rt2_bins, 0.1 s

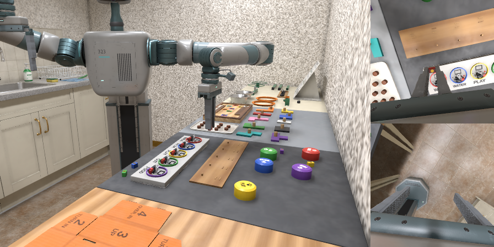R 441 -279 316, 0 0 -100, 0 -100 0, 128. L 386 417 87, 0 1 -100, 89 -45 0, 19. Base. Camera 1416 322 387, -96 0 -27, 0 100 0

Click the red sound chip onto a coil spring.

0 128 128 128 128 128 128 0 126 119 124 128 128 132 255 128 128 128
